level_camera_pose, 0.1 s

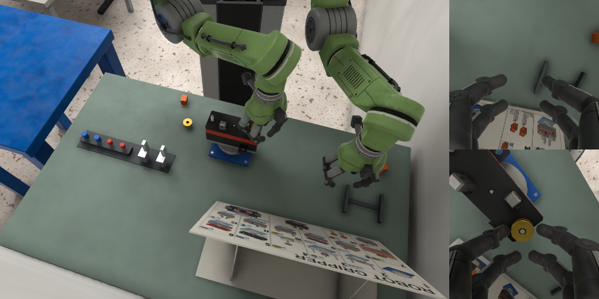R 90 671 421, 0 100 0, 83 0 56, 33, tips 18 -25 147, 18 23 147, -18 13 143, -18 -11 143. L 284 693 304, 0 100 0, 100 0 -4, 42, tips 18 29 146, 18 -29 147, -18 -29 146, -18 29 146. Base. Camera 1603, 0 88 48, 100 1 0
R523668355500600500583500556033t500500500i500500500m500500500r500500500 L571673326500600500600500496042t500500500i500500500m500500500r500500500 B500500500

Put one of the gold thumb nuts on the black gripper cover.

R524668357500600500545500589038t500497500i500502500m500511503r500487503 Li500500499
